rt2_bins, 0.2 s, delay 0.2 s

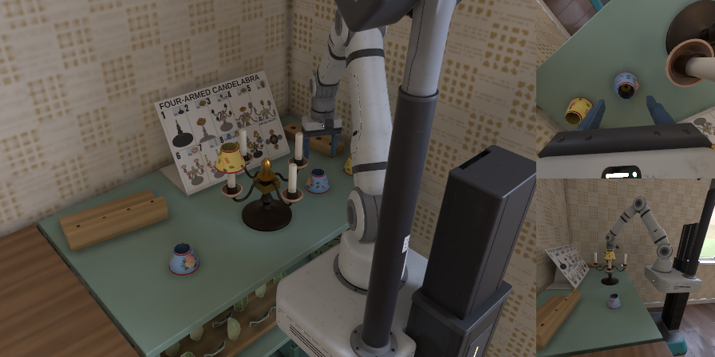R 487 -265 129, 0 0 -100, 47 88 0, 74. Base. Camera -419 694 928, 64 -53 -56, -64 -77 -1

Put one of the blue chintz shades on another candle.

0 128 128 124 128 128 128 83 128 128 128
